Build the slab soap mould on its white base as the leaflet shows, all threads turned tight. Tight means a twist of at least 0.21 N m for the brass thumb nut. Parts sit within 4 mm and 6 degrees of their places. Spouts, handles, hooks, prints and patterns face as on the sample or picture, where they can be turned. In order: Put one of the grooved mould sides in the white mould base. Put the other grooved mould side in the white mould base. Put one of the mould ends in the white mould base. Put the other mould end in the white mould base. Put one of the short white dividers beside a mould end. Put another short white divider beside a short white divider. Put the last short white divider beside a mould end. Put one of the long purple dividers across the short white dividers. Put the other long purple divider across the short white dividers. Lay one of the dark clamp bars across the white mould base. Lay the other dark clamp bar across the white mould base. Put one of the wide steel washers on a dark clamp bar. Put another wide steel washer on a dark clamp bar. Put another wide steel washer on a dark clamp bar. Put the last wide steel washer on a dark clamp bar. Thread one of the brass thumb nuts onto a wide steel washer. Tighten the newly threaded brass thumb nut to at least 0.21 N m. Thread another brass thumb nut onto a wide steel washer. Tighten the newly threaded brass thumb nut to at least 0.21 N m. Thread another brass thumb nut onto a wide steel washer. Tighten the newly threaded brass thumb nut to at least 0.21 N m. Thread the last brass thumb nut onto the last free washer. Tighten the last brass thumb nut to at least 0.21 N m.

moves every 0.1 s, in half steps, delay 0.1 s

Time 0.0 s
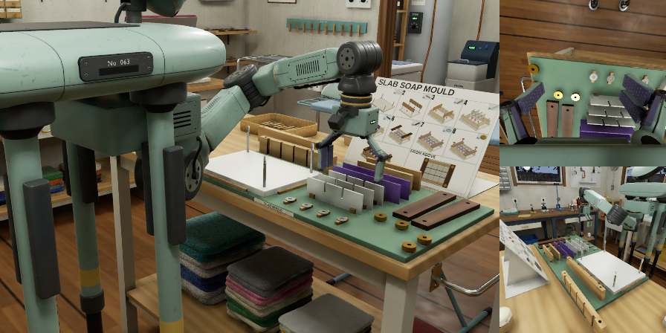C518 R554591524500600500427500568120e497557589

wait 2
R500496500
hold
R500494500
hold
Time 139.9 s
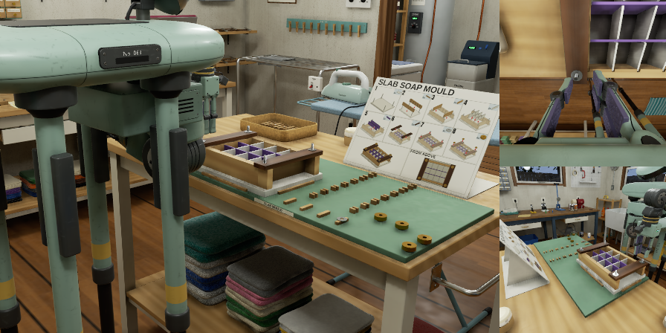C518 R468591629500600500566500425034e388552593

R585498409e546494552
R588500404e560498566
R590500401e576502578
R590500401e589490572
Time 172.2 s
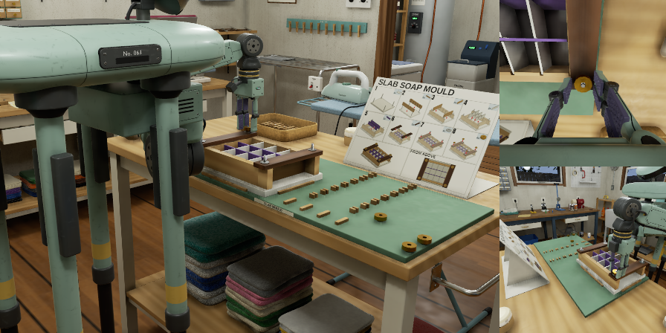C518 R499598663500600500433500574037e421562625

R500500500500442500500
R500500500500412500500
R500500500500396500500
R500500500500386500500
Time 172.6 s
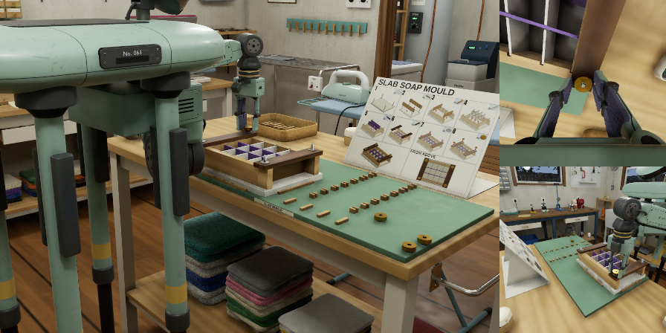C518 R499598663500600500416500554037e421560624

R500500500500382500500
R500500500500384500500
R500500500500382500500
R499500502500382500500e499478490
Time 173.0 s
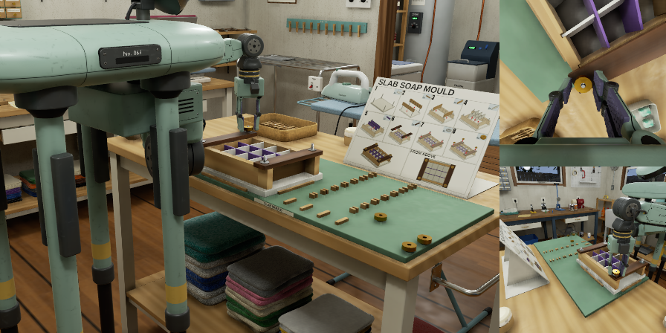C518 R500598663500600500405500468037e421554622

R497500501500384500500e499490494
R499500502501384498500e498494496
R500500500501386498500e497504501
R500500500500384500500
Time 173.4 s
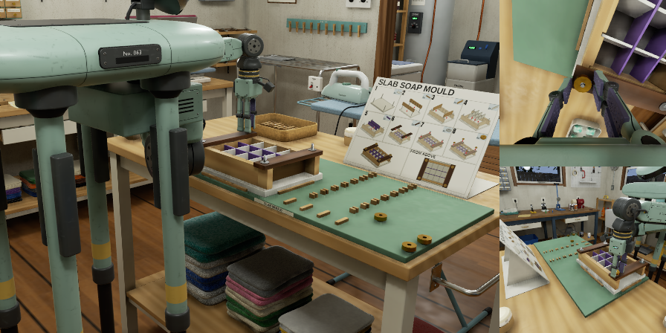C518 R499598663500600500459500409037e421551620

R500500500500384500500e501504503
R500498500500384500500
R501500498500384500500e497504501
R498500499500382500500e498500499
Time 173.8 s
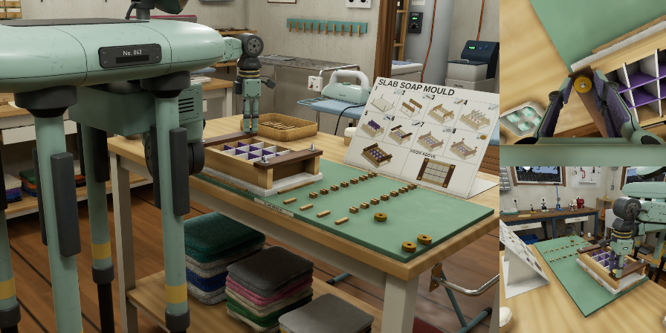C518 R499598663500600500538500407037e421551620

R500500500500384500500e498500499
R500500500500382500500e498502499
R500500500500382500500e498502499
R500502500500384500500e498510503
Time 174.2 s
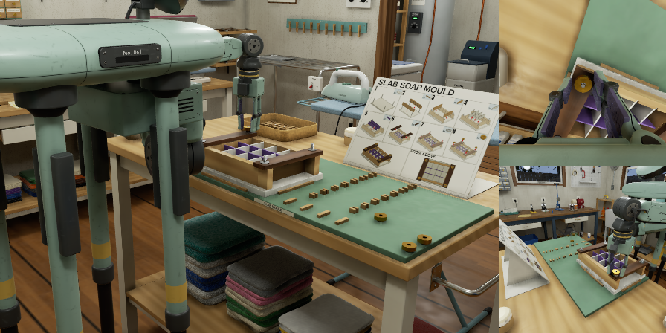C518 R499598663500600500593500465037e421551620

R500500500500386500500
R501500498501382498500e499504502
R500498500500386500500
R500500500500400500500e499496497
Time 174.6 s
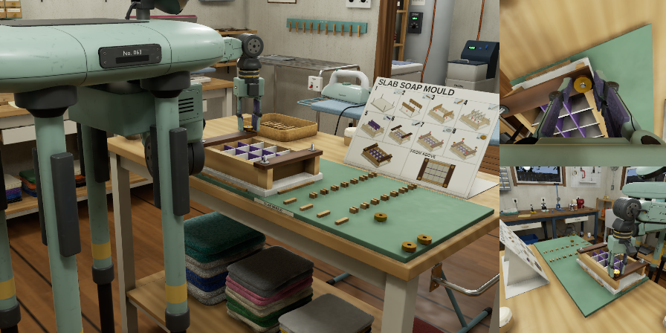C518 R499598663500600500590500544037e421551620

R500500500500420500463e500508504
R501500498500454500500
R500500500500490500500
R499500502500528500500
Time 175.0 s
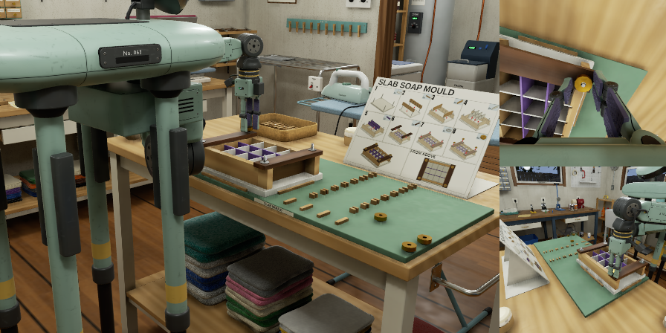C518 R499598663500600500552500585032e421552621

R500500500500556500500e499522509
R500500500500586500500
R500500500500604500500
R500500500500612500500
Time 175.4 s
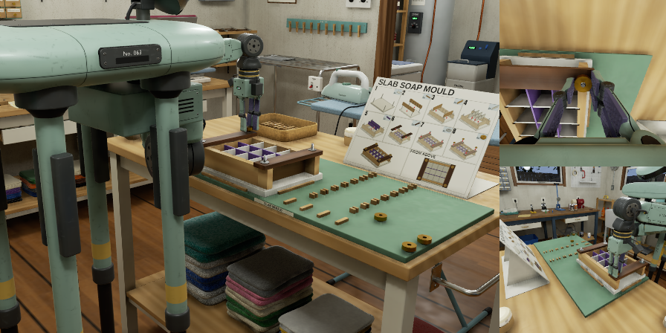C518 R499598663500600500578500562027e421556622

R500500500500612500500
R500500500500614500500e501512506
R500500500500614500500e502500501
R502500501500616500500
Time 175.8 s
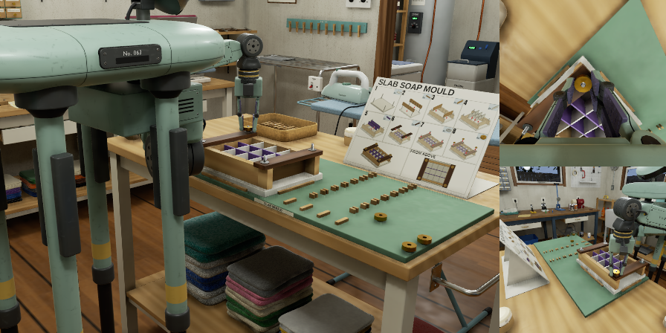C518 R499598663500600500599500488027e421560624

R502500501500614500500e501496498
R502500501500614500500
R502500501500612500500
R503500499500616500500e500498500
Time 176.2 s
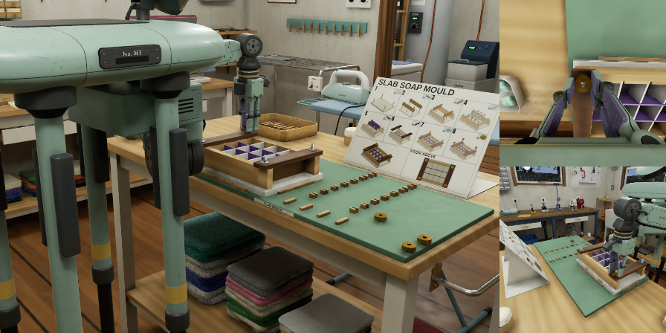C518 R499598663500600500568500427027e421560624

R501500498500616500500e499490497
R501500498502616501500e501494498
R501500498502616501500e501494498
R501500498500616500500
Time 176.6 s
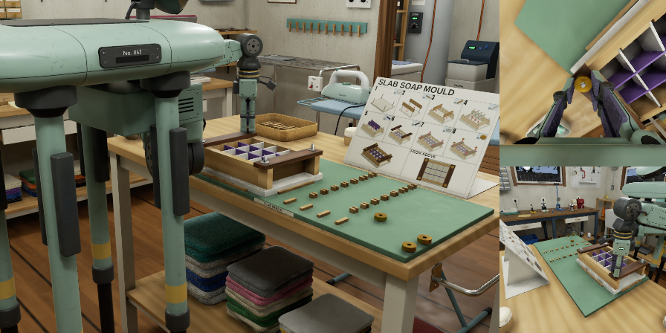C518 R499598664500600500495500400027e421560624

R501500498500616500500e501504503
R501500498500616500500e499494497
R501500498500618500500
R501500498500616500500e501506503
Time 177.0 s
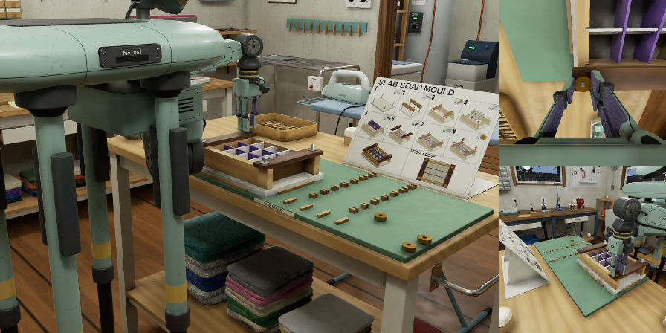C518 R499598664500600500418500443027e421560624

R499500497500612500500e498498499
R499500497500598500500
R499500497500578500500
R499500497500546500500
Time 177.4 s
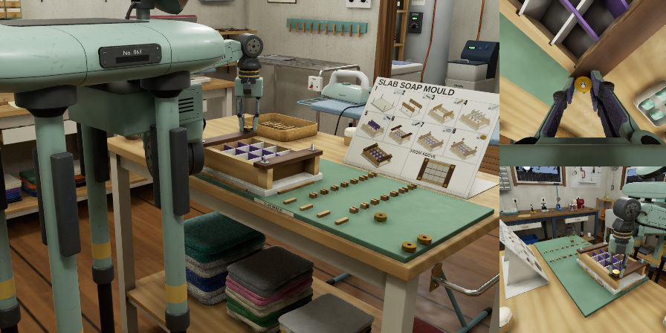C518 R500598663500600500401500515027e421560624

hold
hold
hold
R498500499499502502513
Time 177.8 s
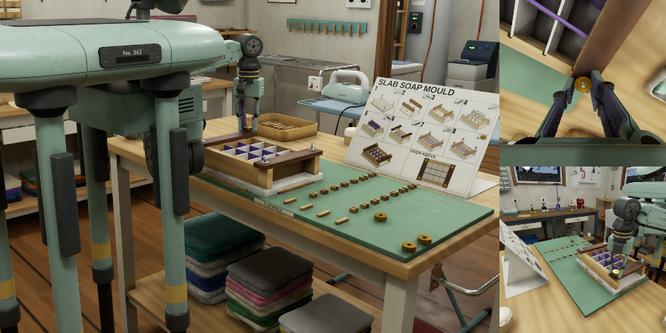C518 R500598663500600500406500533027e421562625

hold
hold
R500500500
hold
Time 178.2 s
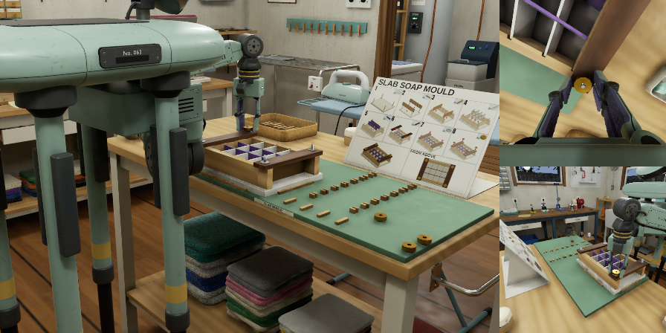C518 R499598663500600500406500534040e421562625

hold
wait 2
R500490500
R502480497500498500500
R510460480501494498500
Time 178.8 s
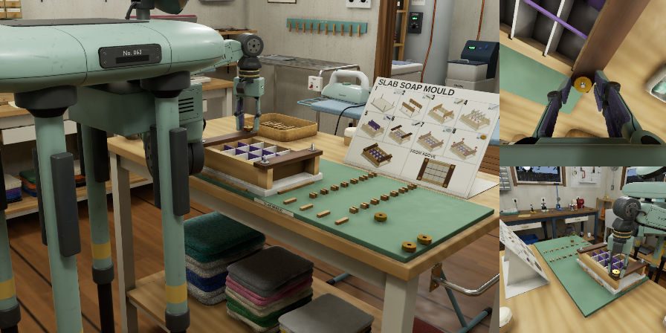C518 R499597663500600500406500534040e422562625

R520450461500486500503e509462489
R535456432500474500500e510458487
R548474407500464500500e512460489
R557490389500458500500e516462489
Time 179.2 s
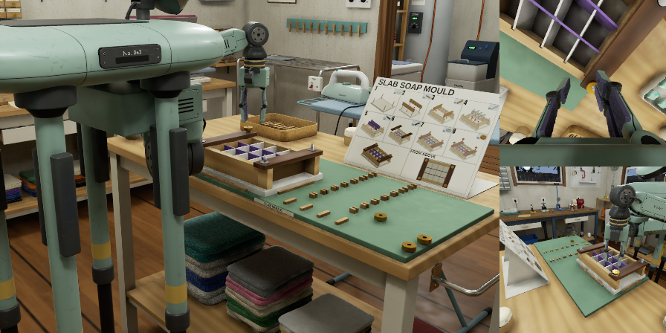C518 R505588653500600500402500522043e423555623

R559496382500456500500e523458489
R563500376498454499500e529468495
R564500375498454499500e543482506
R563502376498454499500e557500519
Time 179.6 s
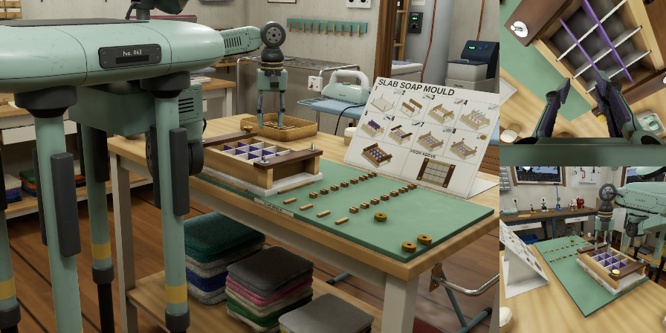C518 R517588629500600501400500490043e428547621

R565502376498452499500e571508525
R564500375497452498500e580500519
R562500378498454499500e588498514
R564500375498452499500e603502512
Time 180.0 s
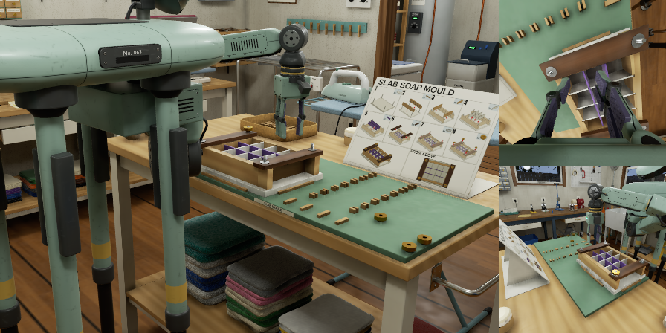C518 R529588604500600501409500458043e441546624

R563502379498454499500e612508509
R564500375498452499500e622508501
R563500376498454499500e627506489
R563500376498454499500e630504477
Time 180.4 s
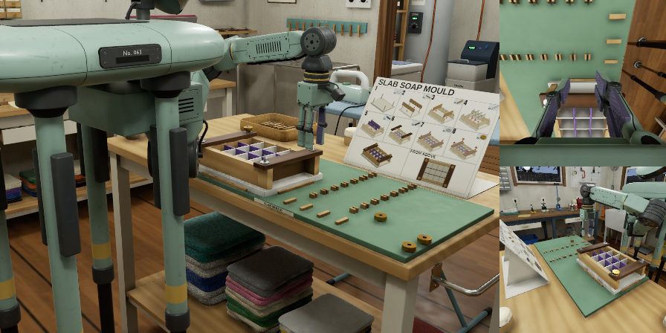C518 R542588579499600501427500431043e464546626

R564502377498452499500e628502464
R565500376498452499500e628506453
R563502376498452499500e623506442
R563506376499454497500e615502432
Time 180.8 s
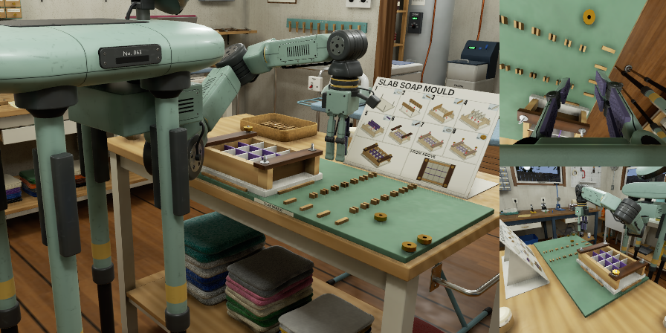C518 R554588554499600500453500412043e490546619

R563516379499454497500e609506427
R563536379499454497500e610524422
R565560376498452499500e607536416
R564578377498452499500e593534412
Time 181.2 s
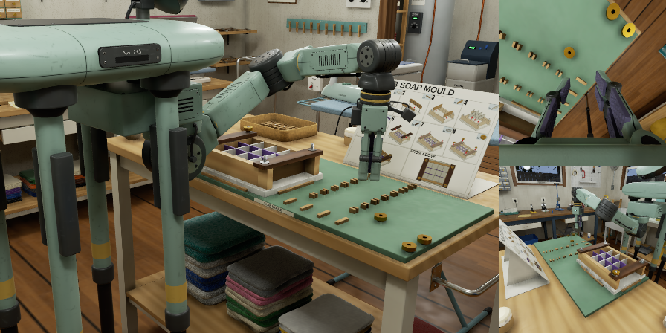C518 R567593529499600501484500401043e514548603

R561582383498454499500e578526409
R554578397499460497500e563526417
R546570415499468497500e550524427
R531548446499478497500
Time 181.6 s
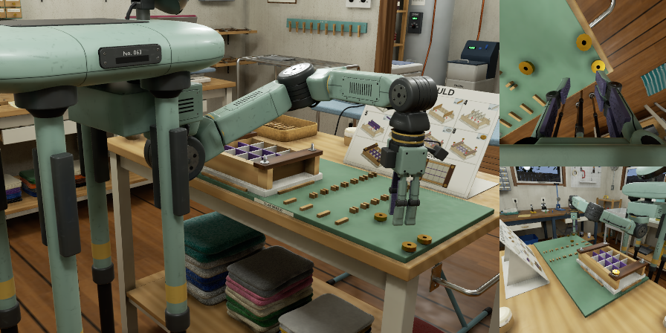C518 R578608506499600501514501401043e531554585

R518524476499488497500
R509510494
hold
hold
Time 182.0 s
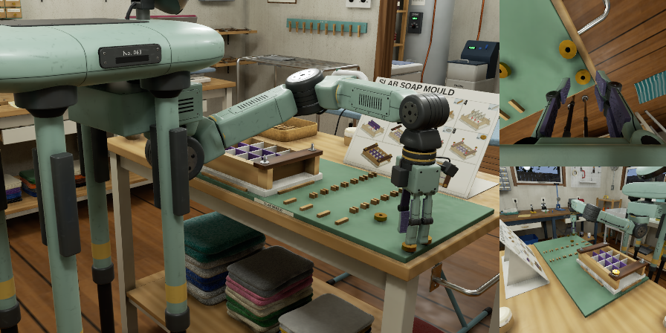C518 R581613500500600500522500402043e535557578

hold
hold
R502504501
R502512501
R502524501
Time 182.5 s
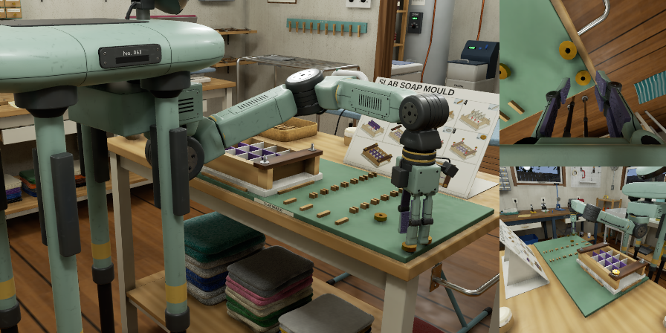C518 R581613501500600500522500402043e535557578

R502532501
R502528501
R502518501500498500476
hold
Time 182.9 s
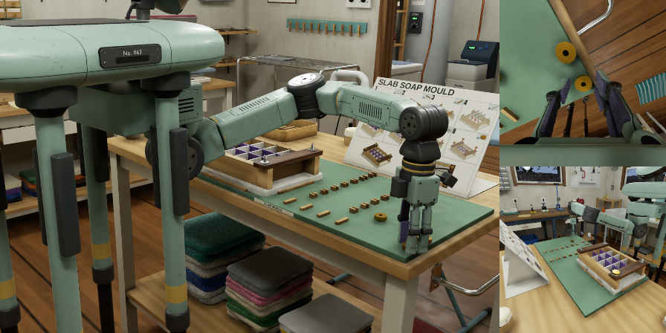C518 R582619501500600500522500402043e536559579

R501502498500502500500
hold
R500500500
hold
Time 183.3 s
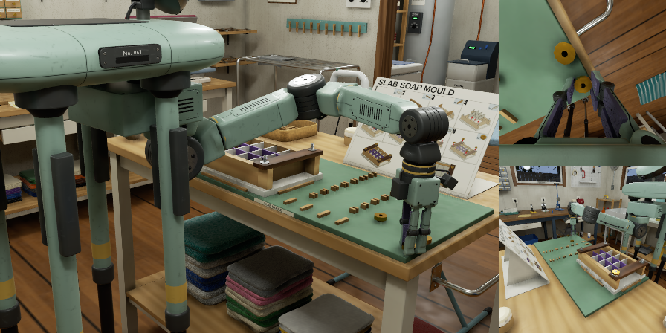C518 R582620501500600500521500402027e536560578

hold
hold
R500500500500500500490
hold
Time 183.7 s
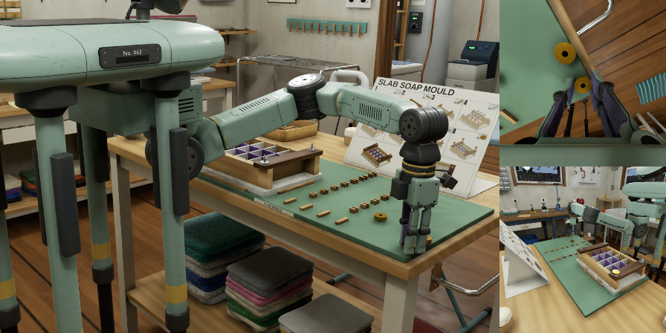C518 R582620501500600500521500402027e536560579

hold
R500494500
R498484503500498500500
R495462516500492500500
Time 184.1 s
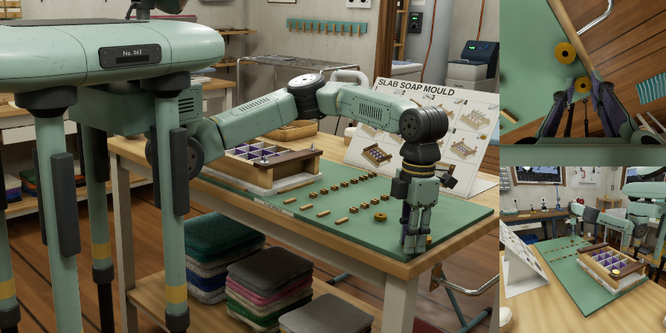C518 R582619501500600500521500402027e536560579

R489440533500482500500
R481422561500466500500e468478548
R472414586500452500500e456480567
R465410610499440502500e436468580
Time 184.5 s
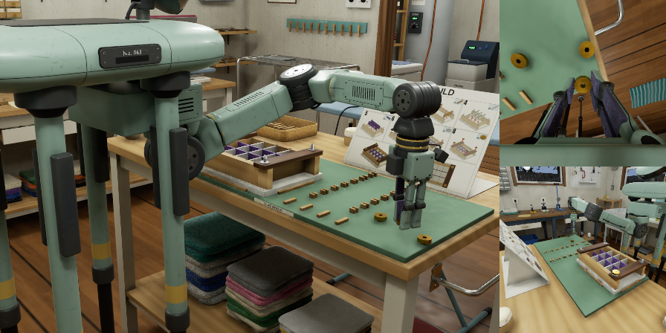C518 R579606510501600500538500407027e531555584

R462416618499436502500e422456576
R460434621501432503500e425482578
R459456623501432503500e428500578
R460478626501430503500e419500577
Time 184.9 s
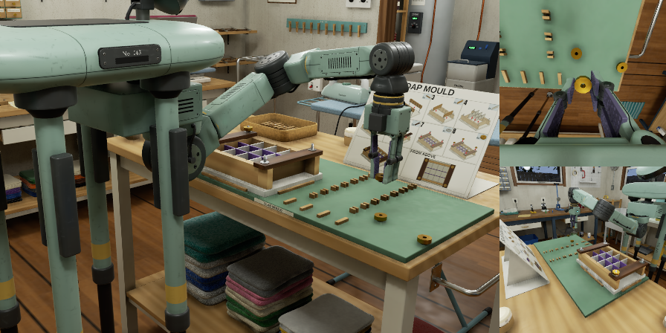C518 R571591533501600499574499433027e517549600

R460492626502430501500e409494571
R459500623502430501500
R460500621501432503500
R462500622501432503500
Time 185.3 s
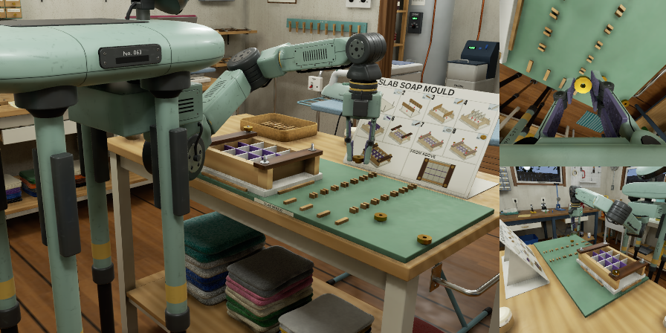C518 R563589558501600500597499476027e499549615

R460500626502432501500
R460500626500430500500
R460500621500432500500e411500525
R461500619502434501500
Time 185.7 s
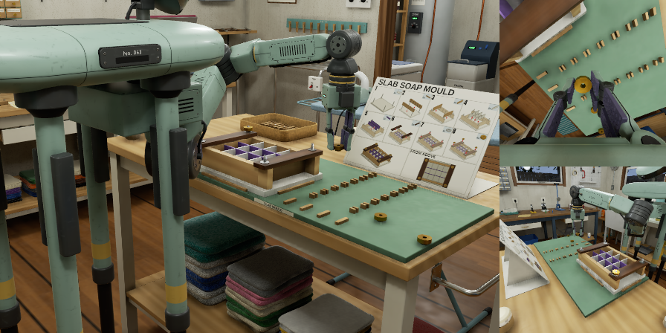C518 R555589584500600499597500525027e478547623

R464502614502438501500
R469502599502446501500
R476506577500456500500
R484512549500472500500
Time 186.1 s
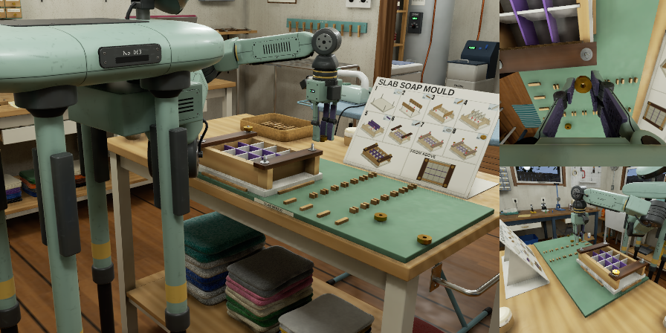C518 R548590606500600500578500562027e463547626

R490514527502486501500
R496510510502496501500
hold
hold
